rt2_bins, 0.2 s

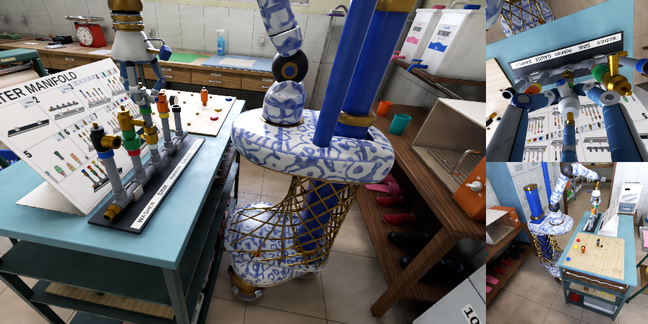R 415 256 1028, 0 1 -100, 73 68 1, 25, tips 0 -19 146, 23 6 147, -13 13 146. Base. Camera 99 754 1235, 9 -81 -58, -99 -16 6

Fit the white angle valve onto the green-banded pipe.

0 128 128 128 128 128 128 237 128 123 131 138 131 134 122 133 132 128 128 128
